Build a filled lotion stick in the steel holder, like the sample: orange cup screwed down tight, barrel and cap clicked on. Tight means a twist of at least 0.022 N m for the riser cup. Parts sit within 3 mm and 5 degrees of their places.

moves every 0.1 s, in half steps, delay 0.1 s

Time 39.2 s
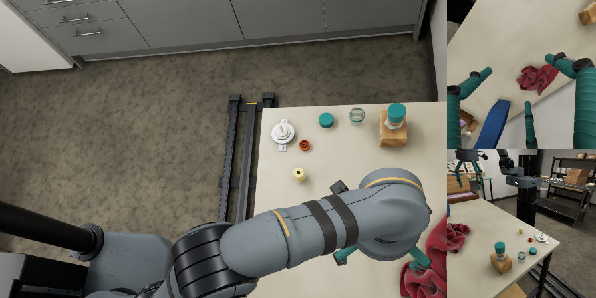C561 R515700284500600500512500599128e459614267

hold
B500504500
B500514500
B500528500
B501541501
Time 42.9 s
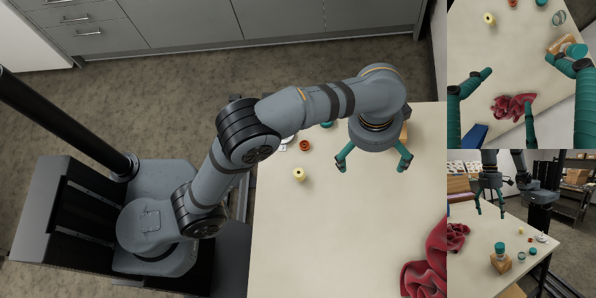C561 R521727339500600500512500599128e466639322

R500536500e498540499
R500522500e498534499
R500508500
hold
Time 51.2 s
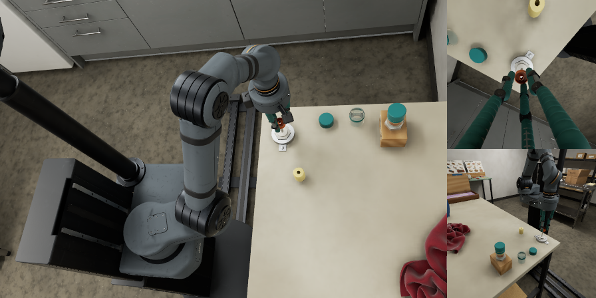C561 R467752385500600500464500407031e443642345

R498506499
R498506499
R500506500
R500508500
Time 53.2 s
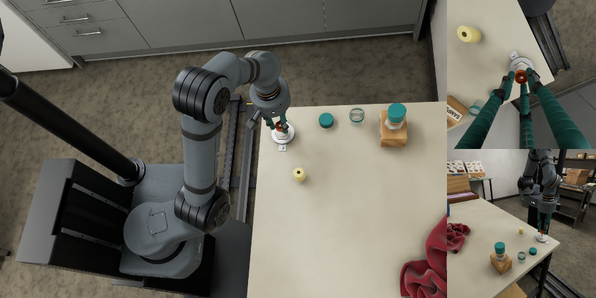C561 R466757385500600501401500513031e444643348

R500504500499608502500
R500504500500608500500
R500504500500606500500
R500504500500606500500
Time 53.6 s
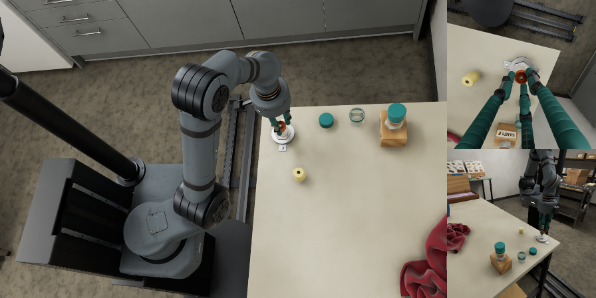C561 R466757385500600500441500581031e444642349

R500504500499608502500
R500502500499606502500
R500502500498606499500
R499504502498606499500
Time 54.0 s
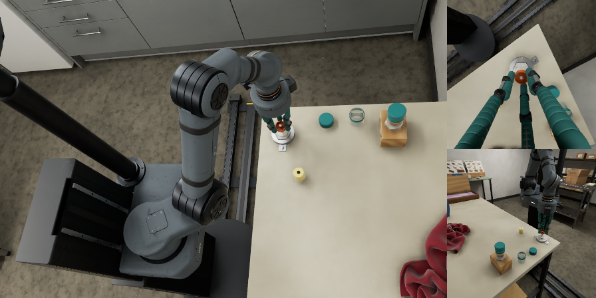C561 R466758385500600500508500600031e443642350

R499504502500606500500
R500502500500606500500
R500502500500606500500
R500502500498604499500
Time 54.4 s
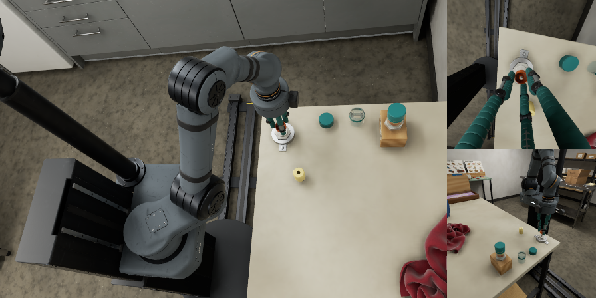C561 R466758385500600501584500555031e442641352

R500502500498604499500
R500502500500606500500
R500502500500606500500
R500502500498598499500
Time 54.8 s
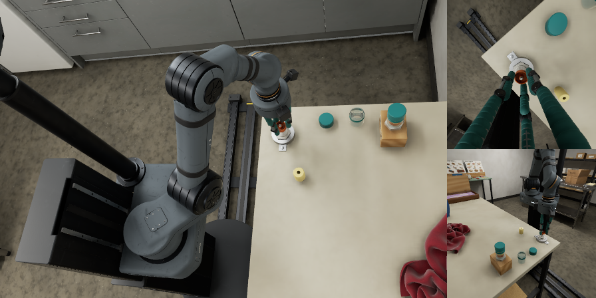C561 R466758385500600501597500478031e441641354

R499502502498560499500
R500502500500520500500
hold
hold
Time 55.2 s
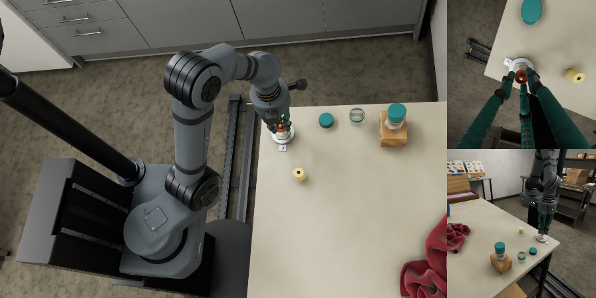C561 R466758385500600500588500453031e441641355

R500500500500500500510
R500500500500500500508
hold
hold
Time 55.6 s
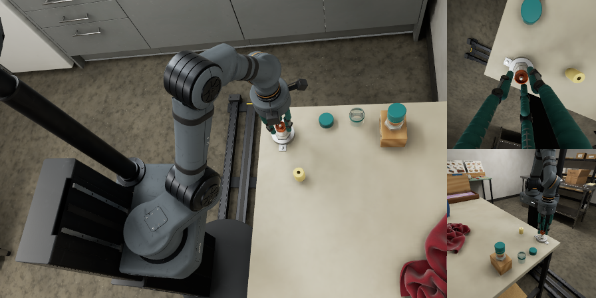C561 R466758385500600500588500453040e441641355

R499500502500492500500
R499500502500454500500
R500500500500414500500
R501500498500398500500
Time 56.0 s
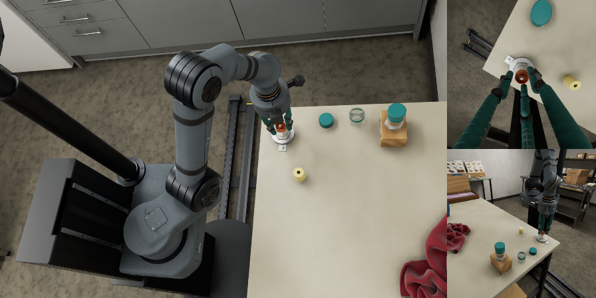C561 R466758385500600500599500485040e441641354

R501500498500396500500
R500500500500394500500
R500502500500394500500
R500502500501394503500
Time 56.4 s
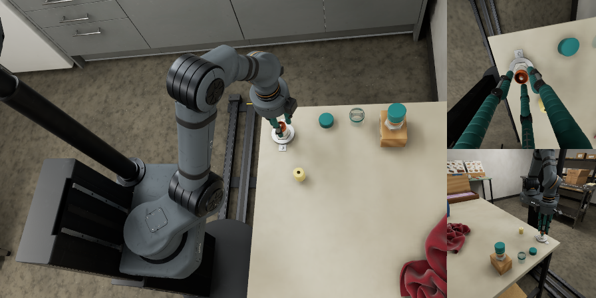C561 R466758385501600500579500561040e442641353

R500500500501394503500
R500498500502394501500
R500500500502394501500
R500500500500394500500
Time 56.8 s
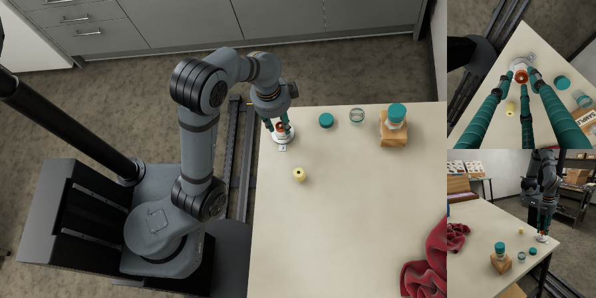C561 R466758385500600500510500599040e443642351

R500500500500394500500
R500500500502394501500
R500500500502396501500
R502500501500396500500
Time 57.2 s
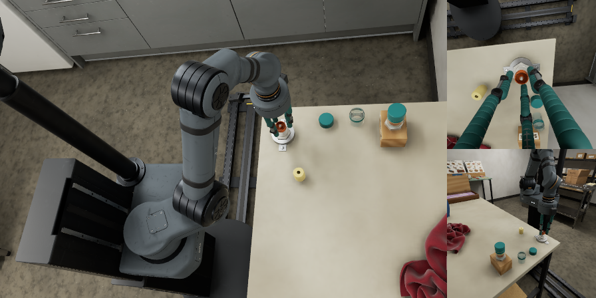C561 R466758385500600500443500582040e444642350

R500500500500394500500
R500500500499394502500
R500500500500394500500
R500500500502394501500
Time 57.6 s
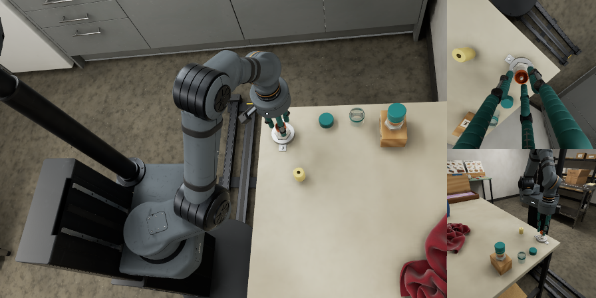C561 R466758385500600500400500506040e444643349

R500500500502394501500
R500500500500394500500
R500500500500394500500
R500500500500394500500
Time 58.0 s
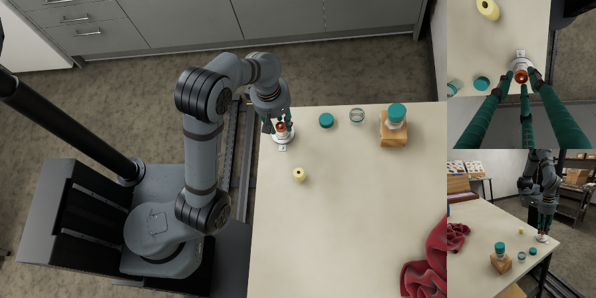C561 R466758385500600500427500431040e445644348

R500500500500394500500
R500500500500394500500
R500500500500394500500
R500500500500394500500
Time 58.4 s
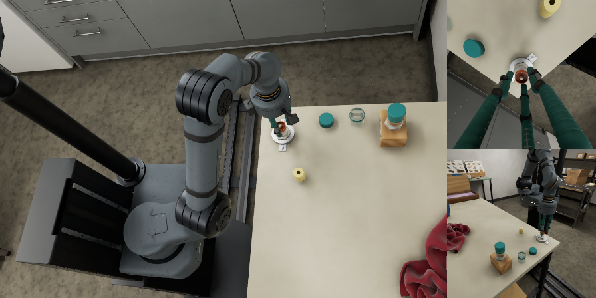C561 R466758385500600500490500401040e445645347

R501500498500402500500
R500500500500440500500
R500500500500480500500
hold
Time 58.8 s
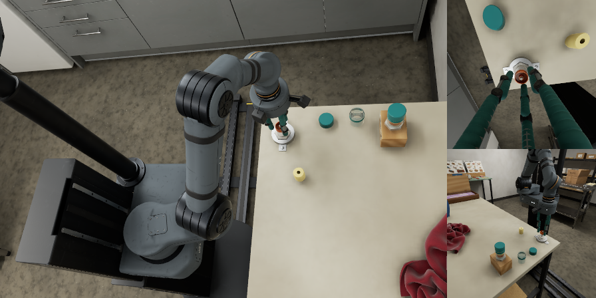C561 R466758385500600500546500411040e445645347

R500500500500502500489
hold
hold
hold
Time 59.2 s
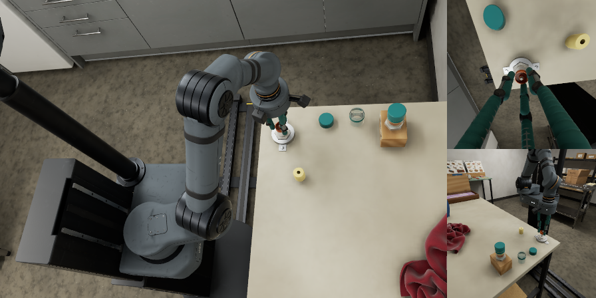C561 R466758385500600500545500411032e445645347

hold
R500500500500500500495
R500500500500506500500
R500502500500542500500
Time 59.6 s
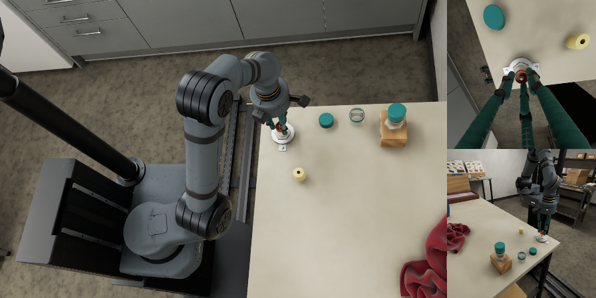C561 R466758385500600500544500410031e445645347

R500502500500582500500
R500502500500600500500
R500502500500602500500
R500502500500600500500
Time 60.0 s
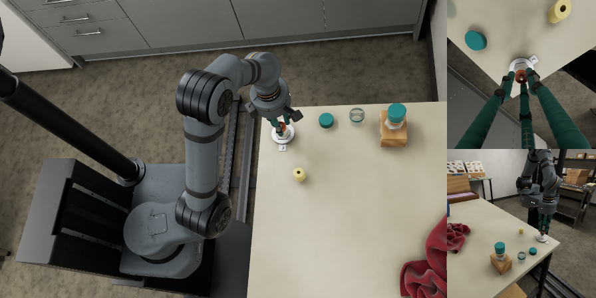C561 R466759385500600500485500401031e445645347

R500502500500600500500
R500502500500602500500
R500502500500604500500
R500502500500602500500
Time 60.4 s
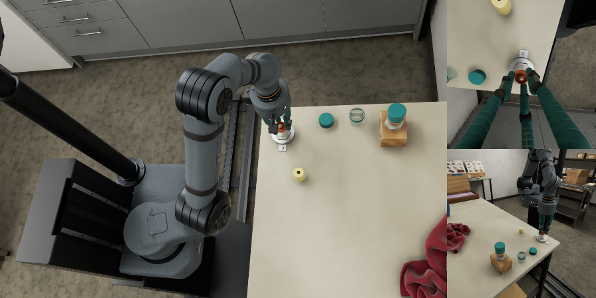C561 R466759385500600500414500448031e445644348

R500502500499602502500
R500502500499602502500
R500502500498602499500
R500502500498602499500
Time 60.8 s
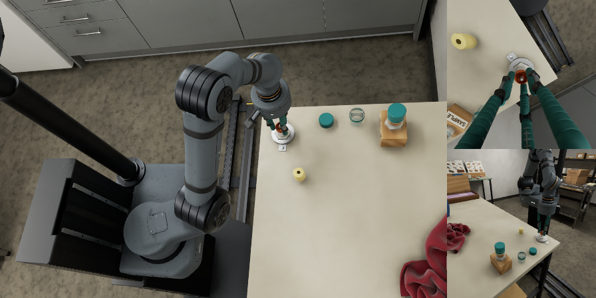C561 R466759385500600500403500523031e445644349

R500502500500602500500
R500502500500602500500
R500502500500602500500
R500502500498602499500
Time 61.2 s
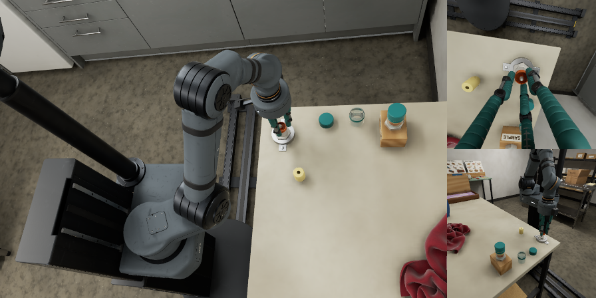C561 R466760385500600500448500585031e444643350

R500502500498602499500
R500502500500602500500
R500502500500602500500
R500502500500602500500
